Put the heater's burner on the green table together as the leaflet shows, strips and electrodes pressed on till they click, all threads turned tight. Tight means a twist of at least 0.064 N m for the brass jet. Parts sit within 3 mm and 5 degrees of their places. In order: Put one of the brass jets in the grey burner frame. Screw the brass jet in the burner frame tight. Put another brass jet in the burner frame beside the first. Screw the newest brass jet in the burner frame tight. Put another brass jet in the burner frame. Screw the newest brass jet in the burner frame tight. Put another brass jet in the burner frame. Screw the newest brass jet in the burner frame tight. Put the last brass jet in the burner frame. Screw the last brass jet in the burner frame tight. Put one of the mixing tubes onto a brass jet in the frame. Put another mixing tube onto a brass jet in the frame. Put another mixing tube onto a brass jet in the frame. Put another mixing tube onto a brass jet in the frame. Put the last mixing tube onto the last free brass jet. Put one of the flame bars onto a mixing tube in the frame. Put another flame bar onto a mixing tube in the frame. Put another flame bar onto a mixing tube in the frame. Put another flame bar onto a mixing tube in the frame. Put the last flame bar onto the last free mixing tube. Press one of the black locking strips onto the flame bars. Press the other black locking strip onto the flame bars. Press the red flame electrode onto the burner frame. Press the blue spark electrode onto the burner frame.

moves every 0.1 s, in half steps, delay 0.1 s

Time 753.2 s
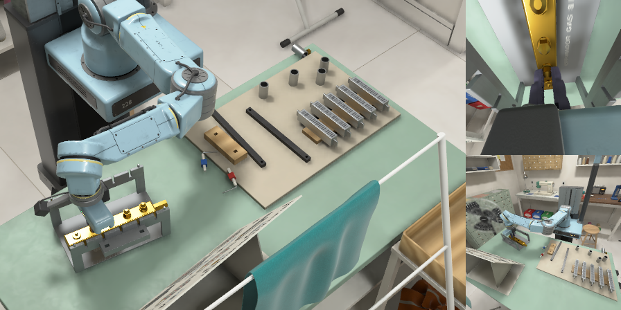C549 R434833487500600500549500413012e487798548

R500500498500508500500
hold
R500502498500496500500
R498502502500482500500
R495502505500464500500
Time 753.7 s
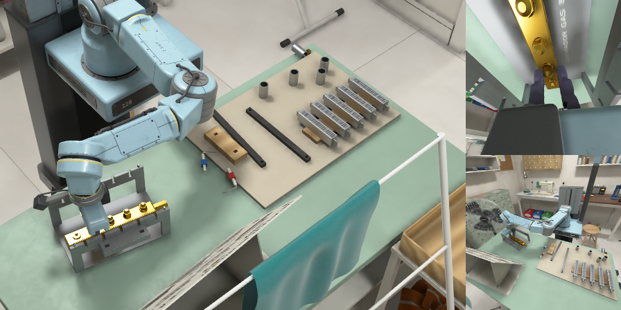C549 R434833487500600500540500408020e487799547

R493500503500434500500
R492498497500406500500e494460501
R495500491500394500500
R495500491500388500500
R497498491500386500500
